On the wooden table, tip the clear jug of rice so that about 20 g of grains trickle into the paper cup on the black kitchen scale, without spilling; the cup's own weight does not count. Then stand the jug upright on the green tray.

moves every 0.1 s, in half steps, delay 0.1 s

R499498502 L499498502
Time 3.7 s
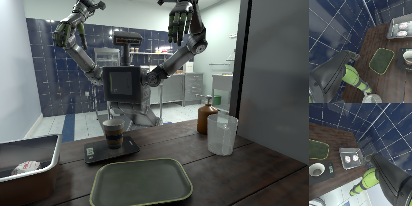C512 R418478427499600500467500406096t515488623i521606624m504606625r487607622l472604602e372460496 L521478400500600500533500594096t515512623i521394624m504394625r487393622l472396602e558469479

Lt500501499i500498499
Lt500508497i500491496m500495498r500498499
Lt499515492i500484491m500490494r500492495l499495497
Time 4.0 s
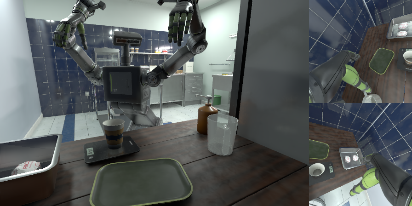C512 R418478427499600500467500406096t515488623i521606624m504606625r487607622l472604602e372460496 L521478400500600500533500594096t515512623i521394624m504394625r487393622l472396602e558469479

Lt501520487i500479485m500482487r500485490l499489492
R497498503 Lt501516487i500484488m500482486r500483488l498483485
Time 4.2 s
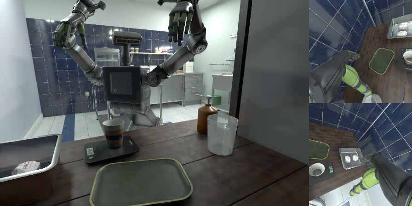C512 R418478427499600500467500406096t515488623i521606624m504606625r487607622l472604602e372460496 L521478400500600500533500594096t515520620i521388622m504389623r487390620l472394601e558469479

Lt499509491i500490490l499487488
Lt499505495m500494495r500492494
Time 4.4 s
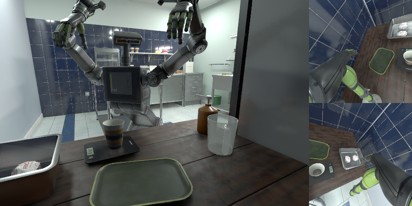C512 R418478427499600500467500406096t515488623i521606624m504606625r487607622l472604602e372460496 L521478400500600500533500594096t516534610i521373611m504374611r487376610l470381591e558469479

Lt500501498r500495495l499496495
Ll499497496
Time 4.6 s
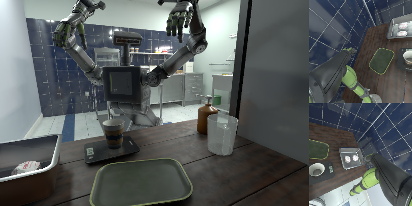C512 R418478427499600500467500406096t515488623i521606624m504606625r487607622l472604602e372460496 L521478400500600500533500594096t515536607i521371608m504371609r487373608l470378587e558469479

L505502504500502500500r500498498
L514508509500506500500
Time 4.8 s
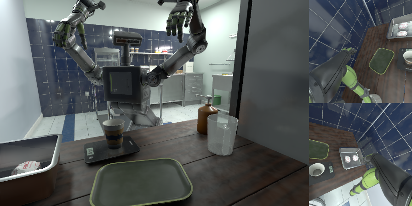C512 R418478427499600500467500406096t515488623i521606624m504606625r487607622l472604602e372460496 L521478400500600500533500594096t515536606i521370607m504370608r487370604l470377586e558469479

L531520514501512503500
L551534519500518504500
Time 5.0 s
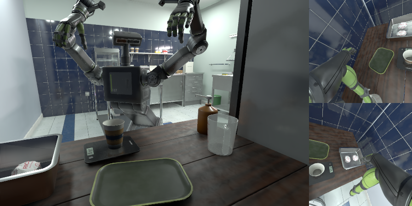C512 R418478427499600500467500406096t515488623i521606624m504606625r487607622l472604602e372460496 L523479401500600500536500593096t515536606i521370607m504370608r487369604l470377586e561473479

L567550522502524505500
L574564521504530506500
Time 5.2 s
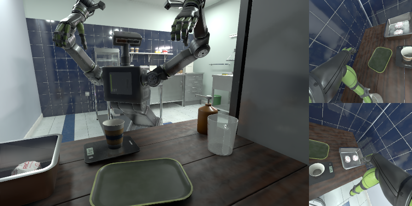C512 R418478427499600500467500406096t515488623i521606624m504606625r487607622l472604602e372460496 L529484403498600501543500590096t515536606i521370607m504370608r487369604l470377585e567480480

L572574516505532504500
L568580510505532504500
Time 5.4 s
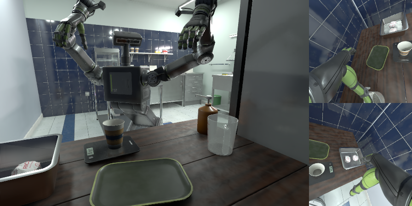C512 R418478427499600500467500406096t515488623i521606624m504606625r487607622l472604602e372460496 L537492405495600503554500584096t515536606i521370607m504370608r487369604l470377585e571490479

L560584504506532507500
L552590498507534508500
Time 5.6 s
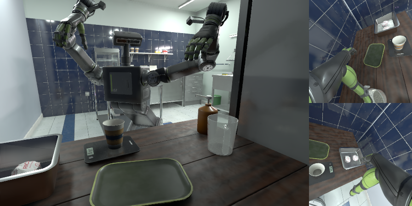C512 R418478427499600500467500406096t515488623i521606624m504606625r487607622l472604602e372460496 L544501405494600505563500577096t515536606i521370607m504370608r487369604l470377585e573499478

L548592496508534506500
L549584499508534506500
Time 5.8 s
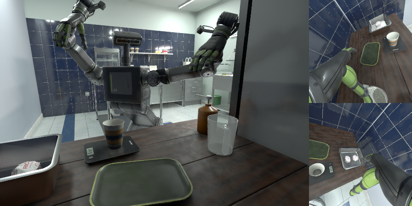C512 R418478427499600500467500406096t515488623i521606624m504606625r487607622l472604602e372460496 L550511405491599509573500568096t515536606i521370607m504370608r487369604l470377585e574504477

L554574507509536504500
L560562517509536504500
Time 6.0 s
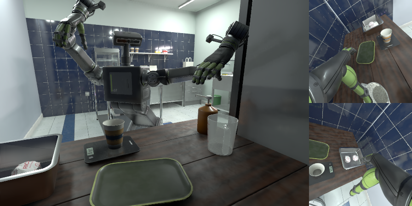C512 R418478427499600500467500406096t515488623i521606624m504606625r487607622l472604602e372460496 L554518404490599512579500561096t515536606i521370607m504370608r487369604l470377585e574505476

L565556526507536503500
L565558530505534503500
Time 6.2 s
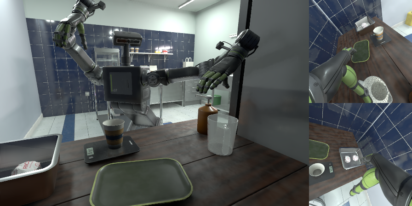C512 R418478427499600500467500406096t515488623i521606624m504606625r487607622l472604602e372460496 L562527407490598518588500547096t515536606i521370607m504370608r487369604l470377585e573503474

L554560527505528503500
L536558521504518500500
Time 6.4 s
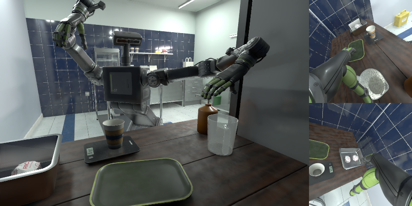C512 R418478427499600500467500406096t515488623i521606624m504606625r487607622l472604602e372460496 L570533410491597521593501536096t515536606i521370607m504370608r487369604l470377585e572503472

L520548514503510499500
L507534508
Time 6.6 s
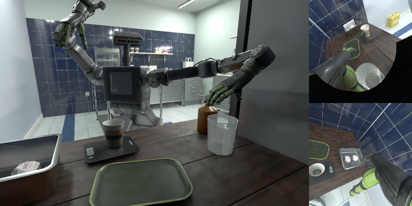C512 R418478427499600500467500406096t515488623i521606624m504606625r487607622l472604602e371460496 L573540412492597523595500531096t515536606i521370607m504370608r487369604l470377585e572505471

L500518504
hold
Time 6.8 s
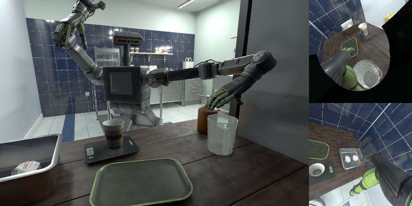C512 R418478427499600500467500406096t515488623i521606624m504606625r487607622l472604602e371460496 L574543412492597523595500530096t515536606i521370607m504370608r487369604l470377585e572505471

hold
hold
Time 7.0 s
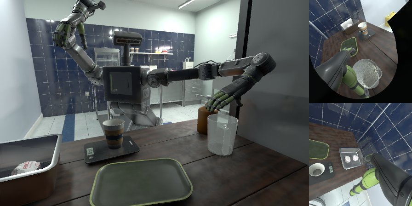C512 R418478427499600500467500406096t515488623i521606624m504606625r487607622l472604602e371460496 L574544412492597523595500530096t515536606i521370607m504370608r487369604l470377585e572506472

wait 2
L497494503
hold
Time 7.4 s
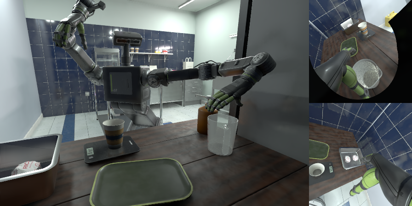C512 R418478427499600500467500406096t515488623i521606624m504606625r487607622l472604602e372460496 L574543412493597523595500530096t515536606i521370607m504370608r487369604l470377585e572506472

hold
hold
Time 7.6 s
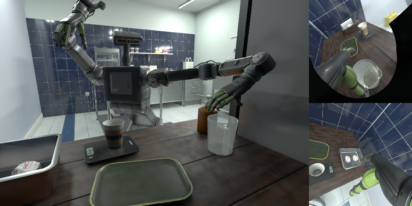C512 R418478427499600500467500406096t515488623i521606624m504606625r487607622l472604602e372460496 L574543412493597523595500530096t515536606i521370607m504370608r487369604l470377585e572506472

L498502504
L498510504
L500524504
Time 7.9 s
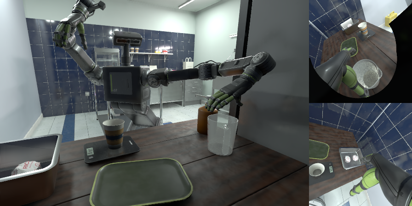C512 R418478427499600500467500406096t515488623i521606624m504606625r487607622l472604602e372460496 L574544412493597523595500530096t515536606i521370607m504370608r487369604l470377585e572507472

L500532504
L499538502
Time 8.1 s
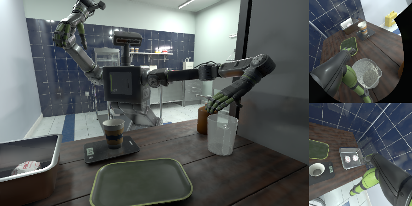C512 R418478427499600500467500406096t515488623i521606624m504606625r487607622l472604602e372460496 L574547413493597523595500530096t515536606i521370607m504370608r487369604l470377585e573509472

L499536502
L498532504
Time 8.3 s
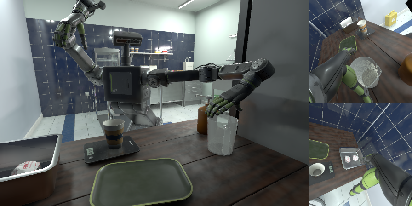C512 R418478427499600500467500406096t515488623i521606624m504606625r487607622l472604602e372460496 L574550412493597523595500530096t515536606i521370607m504370608r487369604l470377585e573510472

L498524504
L498514504
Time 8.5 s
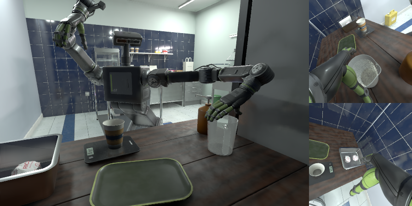C512 R418478427499600500467500406096t515488623i521606624m504606625r487607622l472604602e372460496 L574554413493597523595500530096t515536606i521370607m504370608r487369604l470377585e573511473

L499506502
L497502501
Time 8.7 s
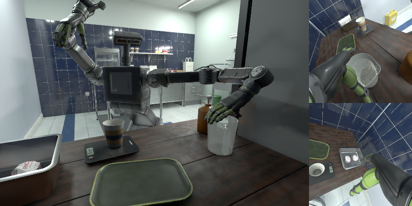C512 R418478427499600500467500406096t515488623i521606624m504606625r487607622l472604602e372460496 L574556413492597523595500530096t515536606i521370607m504370608r487369604l470377585e573512473

hold
hold
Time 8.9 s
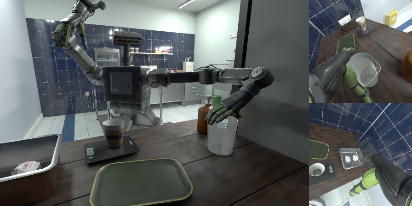C512 R418478427499600500467500406096t515488623i521606624m504606625r487607622l472604602e371460496 L574557412493597523595500530096t515536606i521370607m504370608r487369604l470377585e573512473

hold
Lt500496505i500507505m500505504r500505505l502505506
hold
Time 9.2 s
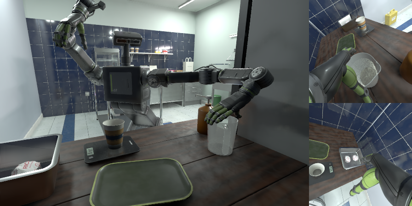C512 R418478427499600500467500406096t515488623i521606624m504606625r487607622l472604602e371460496 L574557412493597523595500530096t515535607i521372609m504371609r487370605l470378587e573512473

L498498504i500506505m500504504r500505504l502505505
Lt500497503i500504504m500504504r500506504l501505505
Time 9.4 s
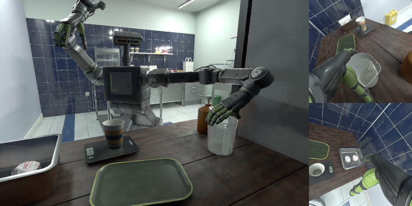C512 R418478427499600500467500406096t515488623i521606624m504606625r487607622l472604602e371460496 L574557412493597523595500530096t515532611i521377612m504375612r487374609l472383592e573512473

Lt500497502i500505504m500504504r500505504l500505505
Lt500496502m500505504r500504504l500505504
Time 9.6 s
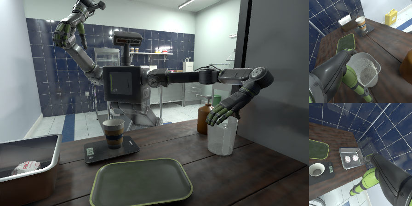C512 R418478427499600500467500406096t515488623i521606624m504606625r487607622l472604602e372460496 L574557413492597523595500530096t515530613i521378614m504377615r487378612l472386595e573512473

Lt500496502i500501500m500505504r500504503l500505504
L498498504501500498500m500505504r500506504l500504503
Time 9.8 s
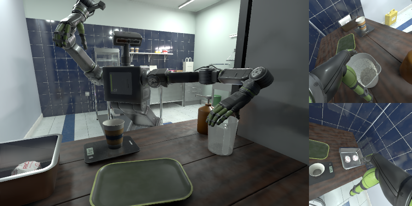C512 R418478427499600500467500406096t515488623i521606624m504606625r487607622l472604602e372460496 L574557413492597523595500530096t516529613i521380615m504380617r487379613l472389597e573512473

Lt500498501m500506503r500506504l500504503
Lt499497502m500506503r500505503l500507504
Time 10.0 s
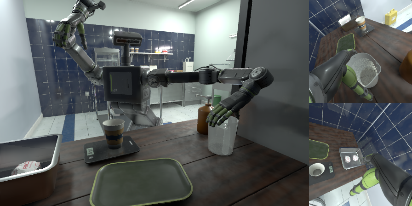C512 R418478427499600500467500406096t515488623i521606624m504606625r487607622l472604602e372460496 L574557413493597523595500530096t516526615i521379614m504383620r487384616l472392600e573512473

Lt500496503m500501500r500505503l500506504
Lt500496503r500505503
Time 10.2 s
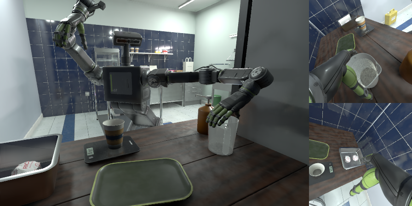C512 R418478427499600500467500406096t515488623i521606624m504606625r487607622l472604602e372460496 L574557413493597523595500530096t515523617i521379614m504385621r488387618l472397603e573512473

Lt500495503r500505503
Lt500495502r500505502l500502501
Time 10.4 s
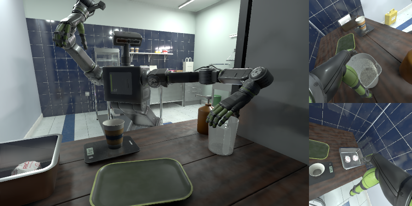C512 R418478427499600500467500406096t515488623i521606624m504606625r487607622l472604602e372460496 L574557413493597523595500530096t515521619i521379614m504384620r487390620l472398603e573512473

Lt500496502r500500499l500503502
Lt500495503r500499499
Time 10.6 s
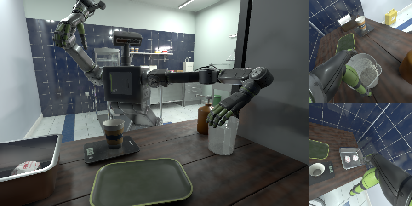C512 R418478427499600500467500406096t515488623i521606624m504606625r487607622l472604602e372460496 L574557413493597523595500530096t515518620i521379614m504384620r487391620l472399604e573512473

Lt500493502i500503501m500502500r500496498l500490493
Lt500475505i500511505m500507502
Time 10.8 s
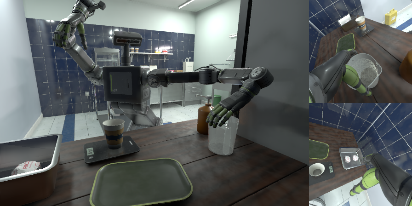C512 R418478427499600500467500406096t515488623i521606624m504606625r487607622l472604602e372460496 L574557413493597523595499530096t515518621i521380615m504385620r487389619l472398604e573512473

Lt501458504i499519507m500511503r500499499
Lt501458502i499520507m500514503r500503501
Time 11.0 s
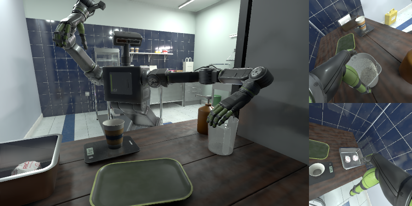C512 R418478427499600500467500406096t515488623i521606624m504606625r487607622l472604602e372460496 L574557413493597523595499530096t515511622i521382616m504385620r487387618l473393601e573512473

Li499521507m500517503r500506502l499497498
Li500522507
Lr501505502
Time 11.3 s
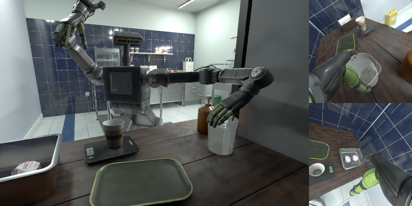C512 R418478427499600500467500406096t515488623i521606624m504606625r487607622l472604602e372460496 L574557413493597523595500530096t516509622i521382616m504384620r487388619l472392600e573512473

hold
hold
L497494501t500461501r500503501
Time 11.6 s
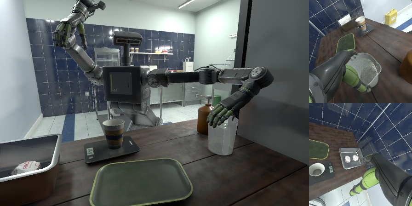C512 R418478427499600500467500406096t515488623i521606624m504606625r487607622l472604602e372460496 L574557413493597523595500530096t516510622i521382616m504385620r487389619l472391599e573512473

L497486501
L497474503
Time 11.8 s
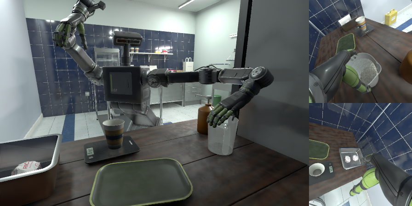C512 R418478427499600500467500406096t515488623i521606624m504606625r487607622l472604602e372460496 L574556412493597524595500530096t516509622i521382616m504385620r487388619l472391599e573511473

L497464503
L497456503
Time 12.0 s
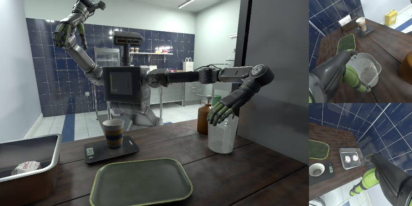C512 R418478427499600500467500406096t515488623i521606624m504606625r487607622l472604602e371460496 L574553412493597523595500530096t516509622i521382616m504385620r487388619l472391599e573511473

L498454504
L498464504
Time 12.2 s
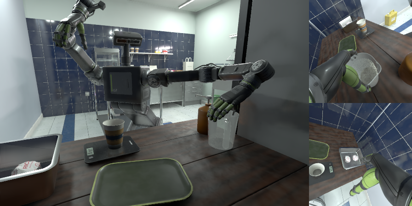C512 R418478427499600500467500406096t515488623i521606624m504606625r487607622l472604602e371460496 L574549412493597523595500530096t516509622i521382616m504385620r487388619l472391599e573510472

L497476503
Lt499462501r501503501
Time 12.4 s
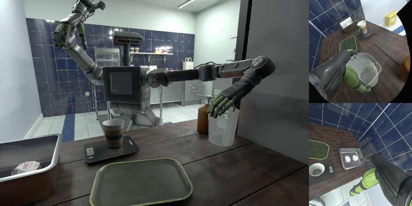C512 R418478427499600500467500406096t515488623i521606624m504606625r487607622l472604602e371460496 L574546413493597523595500530096t516509622i521382616m504385620r487388619l472391599e573507472

hold
L498496504
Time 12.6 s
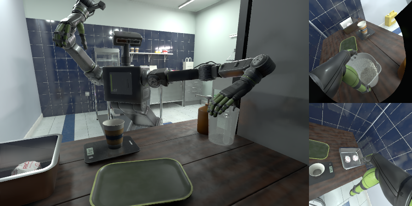C512 R418478427499600500467500406096t515488623i521606624m504606625r487607622l472604602e371460496 L574546412493597523595499530096t516509622i521382616m504385620r487388619l472391599e572507472

hold
L497496503
L486494498499498502500
L472490489497498501500
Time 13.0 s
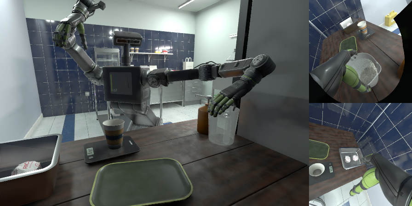C512 R418478427499600500467500406096t515488623i521606624m504606625r487607622l472604602e371460496 L574545412493597524595500530096t516509622i521382616m504385620r487388619l472391599e573507472

L449484481495496502500
L430480474493494501500
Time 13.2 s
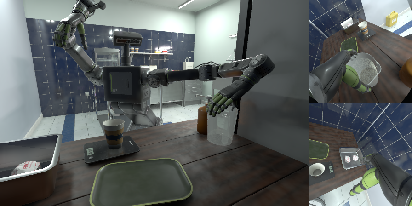C512 R418478427499600500467500406096t515488623i521606624m504606625r487607622l472604602e371460496 L570545411492597522595500531096t516509622i521382616m504385620r487388619l472391599e573508473

L413476469490494502500
L403474466488494501500
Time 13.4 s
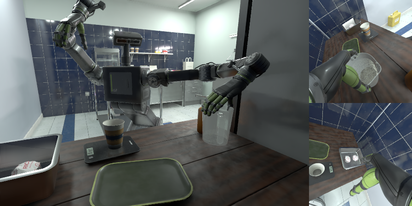C512 R418478427499600500467500406096t515488623i521606624m504606625r487607622l472604602e371460496 L562543407491598520594502533096t516509622i521382616m504385620r487388619l472391599e573509473

L398476468486494502500
L396476472483496503500
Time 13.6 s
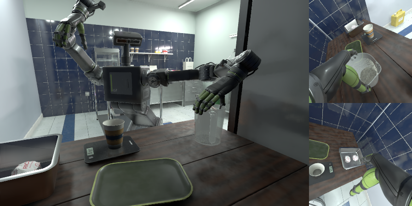C512 R418478427499600500467500406096t515488623i521606624m504606625r487607622l472604602e371460497 L554541404491598517594503535096t516509622i521382616m504385620r487388619l472391599e573508473

L395478475480498504500
L393480479479500503500
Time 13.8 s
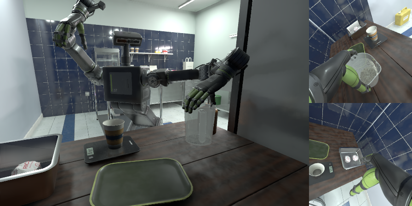C512 R418478427499600500467500406096t515488623i521606624m504606625r487607622l472604602e372460496 L540539400490599509593506536096t516509622i521382616m504385620r487388619l472391599e573508473

L391482483474502503500
L391484487472504503500t498463501m501518503r501504501
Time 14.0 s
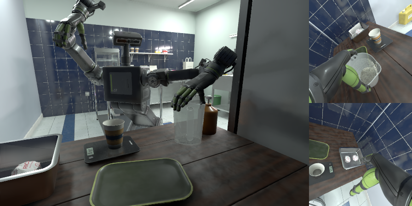C512 R418478427499600501467500406096t515488623i521606624m504606625r487607622l472604602e372460496 L529537398489599502593510535096t516509622i521382616m504385620r487388619l472391599e573507473

L390486491471506504500
L389488492469506505500
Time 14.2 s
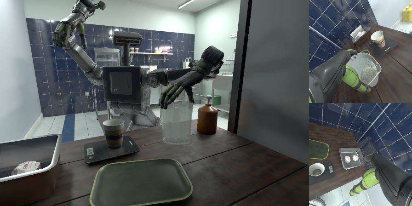C512 R418478427499600501467500406096t515488623i521606624m504606625r487607622l472604602e372460496 L517536396488599492594514532096t515509622i521382616m504385620r488388619l472391599e572505472

L391492493466508506500r500505502
L391494493466510506500
